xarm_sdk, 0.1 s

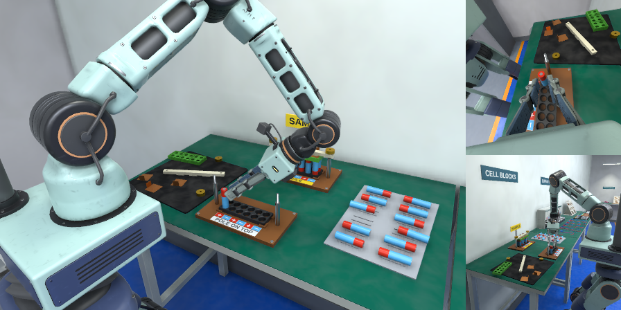R 355 -62 859, -27 71 -65, 93 36 1, 23. Base. Camera -180 -523 1300, 68 59 -44, 63 -78 -6
arm.set_servo_cartesian([354.8, -62.2, 858.6, 179.5, -49.2, 111.4])
arm.set_gripper_position(139)
base.move(0.0, 0.0, 0.0)

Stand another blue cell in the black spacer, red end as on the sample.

arm.set_servo_cartesian([375.3, -87.4, 865.6, 179.6, -43.1, 109.8])
arm.set_gripper_position(176)
base.move(0.0, 0.2, 0.0)
